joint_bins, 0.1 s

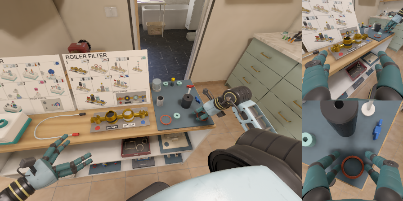R joints -37 32 44 132 -126 89 -99, 323 -439 32, 37 3 -93, 9 -100 0, 56, tips 19 -36 131, 19 36 131, -19 37 131, -19 -37 131. L joints -28 17 15 135 83 -67 31, 380 146 100, 50 -81 -31, -85 -52 0, 112, tips 19 66 131, 19 -66 131, -19 -66 131, -19 66 131. Torso joints 698. Base. Head -27 49. Camera 120 -36 546, 59 -30 -75, -45 -89 0

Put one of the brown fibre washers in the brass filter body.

128 128 128 128 128 128 128 75 128 133 127 128 121 126 128 121 126 128 135 126 128 128 128 128 128 128 128 255 128 128 128 128 128 128 128 128 128 128 128 128 128 128 128 128 128 128
